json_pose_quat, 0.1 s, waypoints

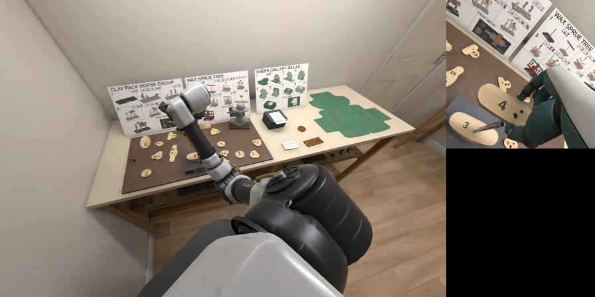R 481 -323 257, 0 0 -100, 87 -49 0, 24, tips 16 20 124, 16 72 126, 6 45 62, -10 43 56, -22 42 51. Base. Head -45 50. Camera 47 -59 694, 45 -45 -77, -71 -71 0
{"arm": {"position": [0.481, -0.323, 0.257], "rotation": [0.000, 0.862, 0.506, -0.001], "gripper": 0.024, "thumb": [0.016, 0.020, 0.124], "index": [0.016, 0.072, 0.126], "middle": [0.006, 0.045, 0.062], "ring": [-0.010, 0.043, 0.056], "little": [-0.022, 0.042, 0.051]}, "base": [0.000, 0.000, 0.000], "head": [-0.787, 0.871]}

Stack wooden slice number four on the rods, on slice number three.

{"arm": {"position": [0.471, -0.310, 0.249], "rotation": [-0.001, 0.859, 0.511, -0.001], "gripper": 0.009, "thumb": [0.016, 0.031, 0.123], "index": [0.016, 0.061, 0.124], "little": [-0.021, 0.041, 0.051]}, "head": [-0.771, 0.873]}
